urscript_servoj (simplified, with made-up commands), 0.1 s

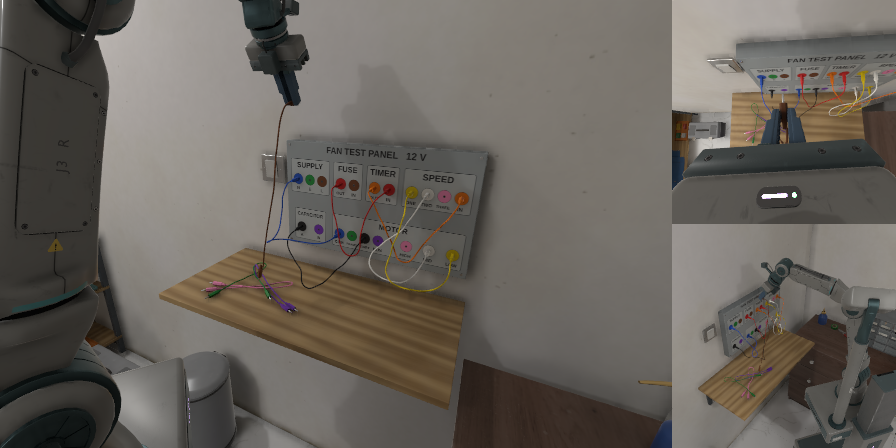R joints -25 9 26 71 -8 67 9, 451 393 516, 42 38 -83, 66 -75 -1, 10. Torso joints 555. Base. Camera 212 -313 487, 42 84 -34, 90 -44 2
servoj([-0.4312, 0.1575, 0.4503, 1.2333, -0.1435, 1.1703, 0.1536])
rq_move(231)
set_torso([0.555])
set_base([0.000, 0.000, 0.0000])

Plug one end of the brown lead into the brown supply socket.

servoj([-0.3209, 0.1729, 0.4052, 1.2298, -0.0641, 1.1772, 0.0165])
rq_move(255)
set_base([0.000, 0.000, 0.0004])
